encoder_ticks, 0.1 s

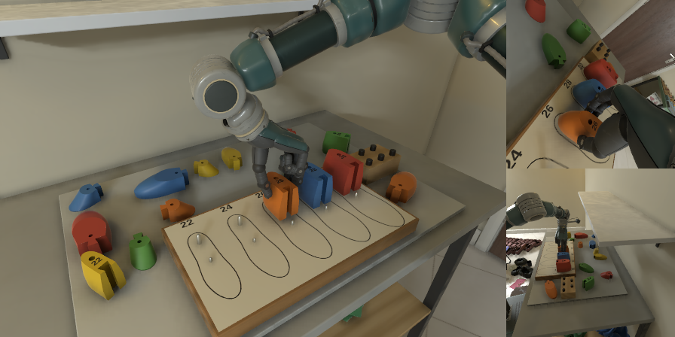R joints 121 20 -125 96 114 -104 157, 473 -115 899, -17 4 -98, -16 -99 -2, 31, tips 15 21 125, 24 68 125, 7 68 125, -10 42 56, -22 42 51. Torso joints 558. Base. Camera 167 221 1226, 63 -56 -54, -67 -74 -1
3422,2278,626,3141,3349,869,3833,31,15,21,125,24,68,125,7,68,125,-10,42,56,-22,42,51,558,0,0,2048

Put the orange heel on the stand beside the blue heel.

3418,2274,613,3143,3348,885,3835,17,18,50,116,23,55,122,5,54,120,-11,43,56,-22,42,51,559,0,0,2048
